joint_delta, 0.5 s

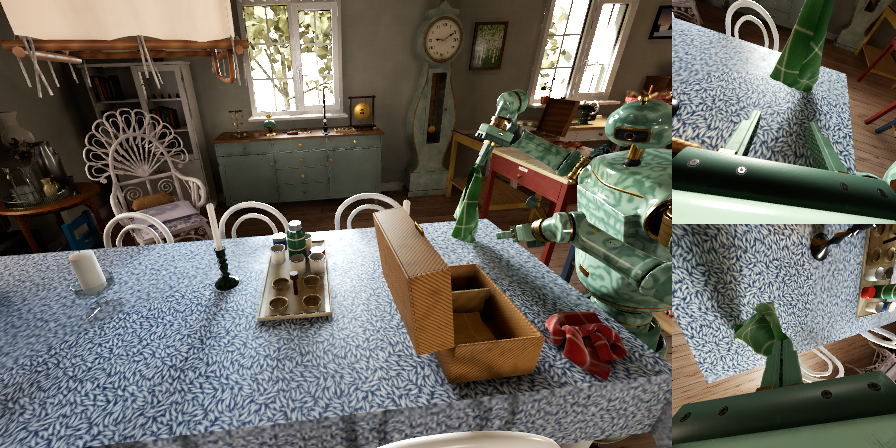R joints 129 31 -70 96 145 -132 5, 541 -117 366, 35 12 -93, 86 34 37, 1. L joints 96 69 -76 134 104 -43 7, 479 113 196, 34 -78 -53, -92 -39 -1, 60. Torso joints 181. Base. Camera 857 1073 683, 16 -88 -44, -99 -17 -3

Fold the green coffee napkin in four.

R558446482437489507548499 L500499500500499499501500 B500500500
